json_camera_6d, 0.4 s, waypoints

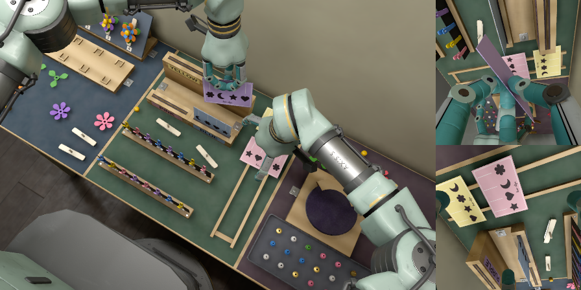R 117 3 817, -6 22 97, -98 19 -11, 136, tips 0 -76 147, 66 38 147, -66 38 146. L 20 -135 762, 6 52 85, 22 -84 50, 0, tips 0 8 146, 6 -5 146, -6 -4 146. Base. Camera 897, 3 -36 -93
{"right": {"position": [0.117, 0.003, 0.817], "rotation": [0.207, 0.956, -0.206, -0.976, 0.188, -0.107], "gripper": 0.136, "thumb": [0.000, -0.076, 0.147], "index": [0.066, 0.038, 0.147], "middle": [-0.066, 0.038, 0.146]}, "left": {"position": [0.020, -0.135, 0.762], "rotation": [-0.974, -0.159, 0.162, 0.220, -0.840, 0.496], "gripper": 0.000, "thumb": [0.000, 0.008, 0.146], "index": [0.006, -0.005, 0.146], "middle": [-0.006, -0.004, 0.146]}, "base": [0.000, 0.000, 0.000]}

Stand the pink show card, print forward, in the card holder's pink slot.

{"right": {"position": [0.120, 0.025, 0.881], "rotation": [0.050, 0.934, -0.353, -0.998, 0.034, -0.053], "gripper": 0.135, "thumb": [0.000, -0.076, 0.147], "index": [0.066, 0.038, 0.147], "middle": [-0.065, 0.037, 0.146]}, "left": {"position": [0.031, -0.173, 0.788], "rotation": [-0.875, -0.439, 0.206, 0.484, -0.810, 0.331], "gripper": 0.000, "thumb": [0.000, -0.001, 0.142], "index": [-0.004, 0.002, 0.140], "middle": [0.004, 0.002, 0.140]}, "base": [0.001, 0.000, 0.000]}
